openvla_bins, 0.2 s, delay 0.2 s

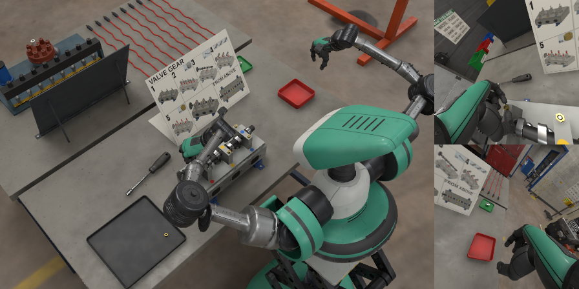R 385 -313 1679, 2 61 79, -43 -71 56, 22, tips 15 21 124, 16 72 125, 6 44 74, -10 40 66, -21 39 60. L -77 49 1536, 2 61 79, 98 13 -13, 8, tips 18 -30 106, 18 -63 108, 7 -43 72, -10 -41 61, -22 -40 55. Base. Camera 1404, -2 -61 -80

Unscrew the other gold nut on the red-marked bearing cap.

128 128 128 128 128 128 59 128 128 128 128 128 128 128 128 128 128 128 128 128 128 128 128 128 128 130 176 192 20 128 128 128 128 128 128 128 128 128 128 128 128 128 128 128 128 128 128
